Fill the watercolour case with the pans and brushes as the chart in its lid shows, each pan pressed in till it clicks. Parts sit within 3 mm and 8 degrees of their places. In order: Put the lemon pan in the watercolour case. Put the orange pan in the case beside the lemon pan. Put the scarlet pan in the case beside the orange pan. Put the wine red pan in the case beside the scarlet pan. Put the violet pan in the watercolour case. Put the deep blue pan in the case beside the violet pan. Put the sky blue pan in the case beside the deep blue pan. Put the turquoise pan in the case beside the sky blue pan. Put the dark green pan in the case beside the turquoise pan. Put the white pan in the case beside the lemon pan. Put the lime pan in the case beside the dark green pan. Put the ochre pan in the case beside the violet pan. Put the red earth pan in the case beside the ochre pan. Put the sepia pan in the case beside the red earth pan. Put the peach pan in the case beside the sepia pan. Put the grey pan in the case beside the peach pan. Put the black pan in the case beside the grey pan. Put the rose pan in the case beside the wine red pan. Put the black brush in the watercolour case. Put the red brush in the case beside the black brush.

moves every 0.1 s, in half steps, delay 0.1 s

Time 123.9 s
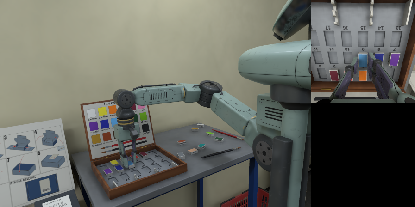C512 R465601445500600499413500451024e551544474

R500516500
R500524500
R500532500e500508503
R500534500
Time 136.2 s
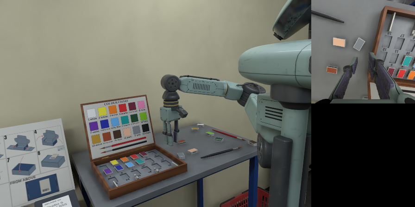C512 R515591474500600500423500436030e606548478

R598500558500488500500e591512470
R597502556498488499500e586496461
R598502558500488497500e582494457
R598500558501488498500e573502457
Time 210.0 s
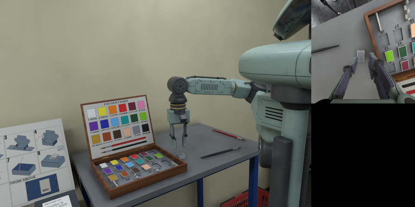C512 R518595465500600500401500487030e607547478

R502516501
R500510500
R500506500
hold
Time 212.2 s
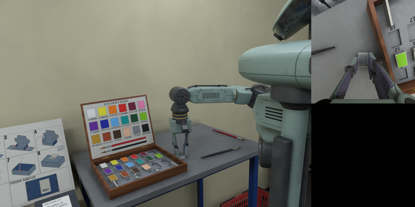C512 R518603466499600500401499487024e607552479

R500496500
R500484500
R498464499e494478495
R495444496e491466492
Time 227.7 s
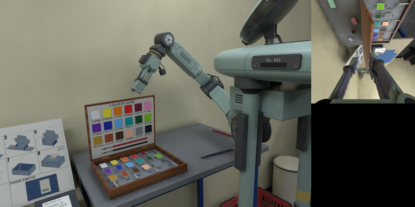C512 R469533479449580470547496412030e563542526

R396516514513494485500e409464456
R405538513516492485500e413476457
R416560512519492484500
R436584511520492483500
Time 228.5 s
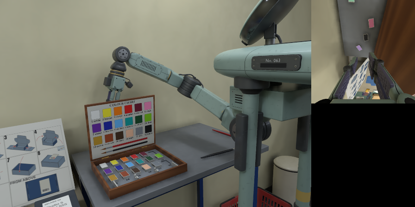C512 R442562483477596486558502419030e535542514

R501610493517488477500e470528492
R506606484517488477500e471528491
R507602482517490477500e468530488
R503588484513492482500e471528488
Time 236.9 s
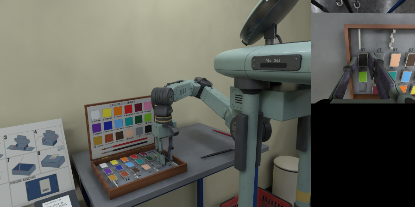C512 R501601449500600500413500451030e552544523

R502474504
R506462526499506502500
R514460554497516500500
R525470579496524502500
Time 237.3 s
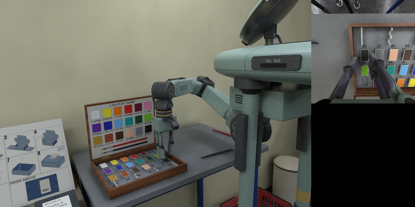C512 R502594455499600499411499455030e559543525

R530482594496528502500
R529492598496530502500e607522520
R524498602496532502500
R512500603497534500500
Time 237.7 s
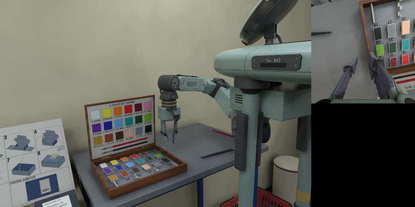C512 R508591475496600496403496476030e582549530

R500500605497534500500
R484500602496534502500
R471500596494534500500
R458500583496536499500
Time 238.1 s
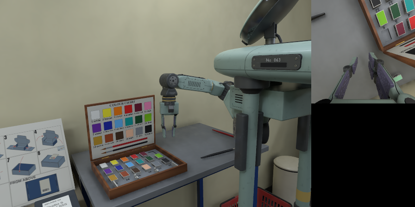C512 R506591497495600492400495501030e591553531

R448500564497536500500e477488499
R439500537497536500500e464482499
R432500521497538500500
R426500497497536500500
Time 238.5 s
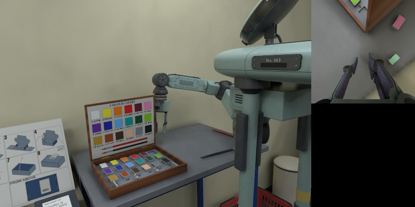C512 R494591507493599490404496528030e584551531

R422500478497536500500
R421500457497536500500
R419502441496536499500e421478485
R418504433497534500500e420474479
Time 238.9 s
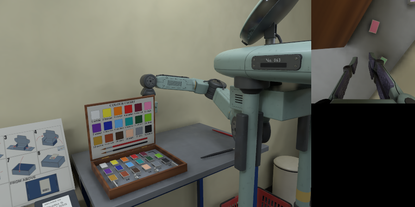C512 R477591499492599490415498553030e568547529

R422510431497532500500e423478476
R436518440497528500500e433492480
R452524454498520499500
R474524475500510500500
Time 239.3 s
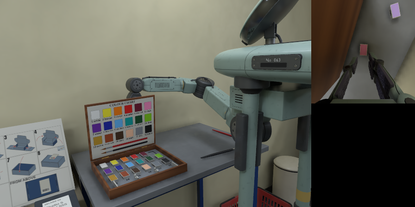C512 R463595486491599490428500569030e553545524

R489518491
R498512499
R498508499499500502500
R500504500
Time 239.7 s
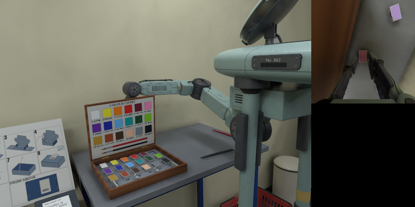C512 R462598486490599490428500570030e552546524

hold
hold
hold
R500514497500500500503
R498528496
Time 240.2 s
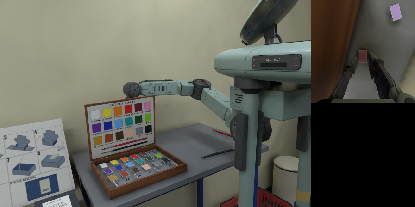C512 R462598486490599490428500570030e552547524

R498532496
R497526497
R498514499
R500506500
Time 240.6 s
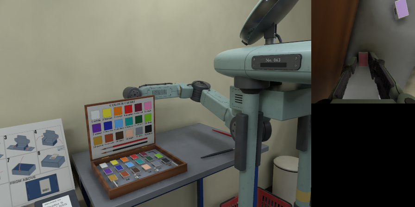C512 R462604485490599490428500570033e551549525

hold
hold
R500498500500500500481
hold
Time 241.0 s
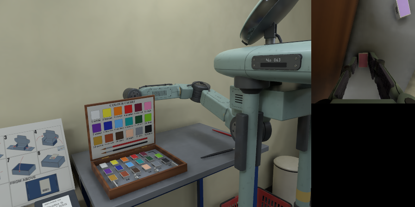C512 R462604485490599490428500570033e552549525

hold
hold
hold
hold
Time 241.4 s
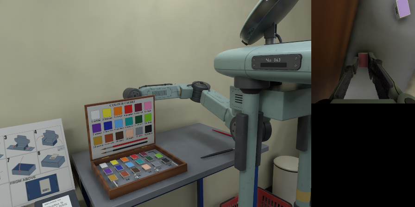C512 R462604485490599490428500570024e552549525

hold
hold
hold
R500490500
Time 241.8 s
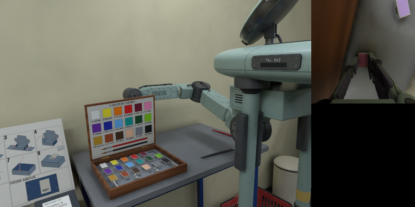C512 R462604485490599490428500570024e552549525

R502476501e504482495
R512450510501492498500
R527432521501484498500
R548440539503474500500
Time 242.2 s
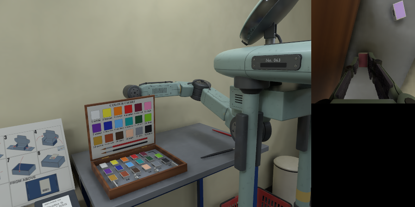C512 R463597486491599490426500567024e554545524

R565462553503466500500
R573484560501460498500e567512520
R571496558501460496500e567514517
R573500557503460497500e564518515
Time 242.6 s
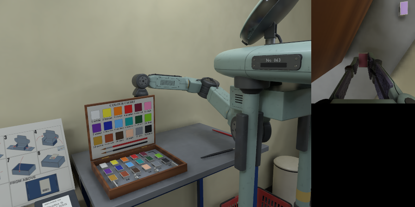C512 R477589497493599489411499546024e568547528

R572500551501460498500e562522514
R567502536501462498500e555520510
R564502518500460497500e547516506
R562500490500460497500
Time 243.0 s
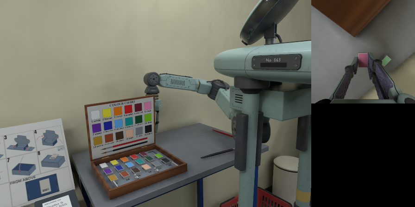C512 R492590506497599489402499519024e581551531

R557500464500460497500e537494497
R550500448501460498500e531476492
R542500441498460499500e518484494
R526500448497460497500
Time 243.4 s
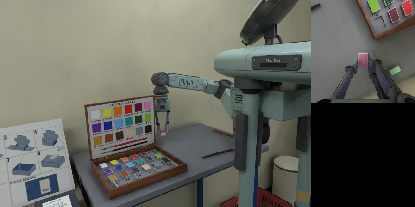C512 R504589497501599489401500486024e588549530

R513504461497462497500
R503518471496462499500
R501536477497462500500e487510502
R497556485497472500500e498496499
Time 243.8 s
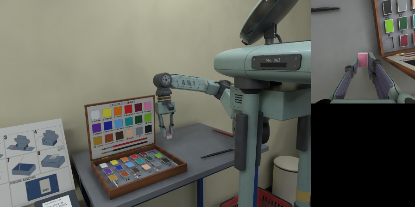C512 R506592491505599488408500461024e584552531

R498564490498482499500e499506502
R501548496
R500526500500496500500
R500512500
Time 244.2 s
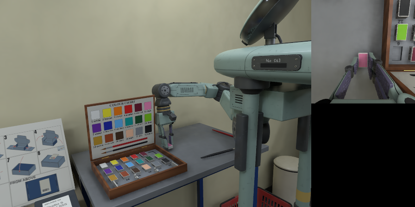C512 R506603489507599488413500451024e584554531

R500506500
R500504500
hold
hold
R500502500500502500510
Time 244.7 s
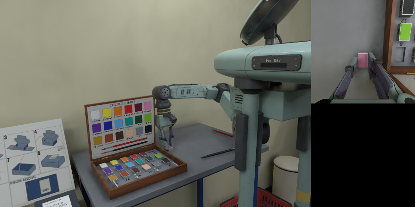C512 R506604489507599488413500450024e584554531

hold
hold
hold
R499494502
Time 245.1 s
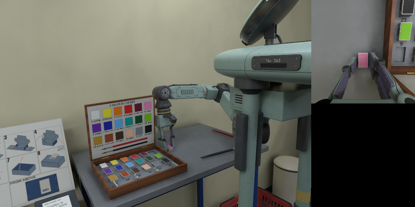C512 R506604489507599488413500451034e584554531

R499482502
R500460503500494503500
R505434504499486507500
R509422502498476509500
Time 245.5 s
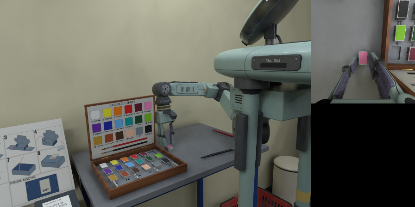C512 R506596490505599488415498447034e585552531

R506422500498470512500e508486497
R501432496497466513500e511478493
R498444493497464516500e515468489
R495452493497464516500e511480493
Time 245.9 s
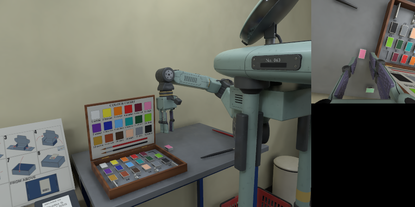C512 R507581489498599487431489428034e588547529

R492456494498464514500
R494458492500464516500
R492458491501464517500
R492456491501466517500e497494497
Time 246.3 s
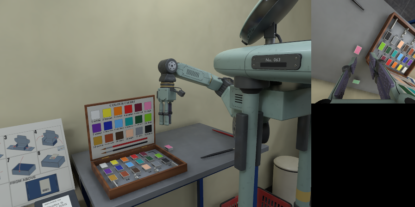C512 R505572487490598485454482413034e587548530

R492458491503466515500e508474491
R493456489503466515500e504478493
R492454491503466515500
R491454492504466517500
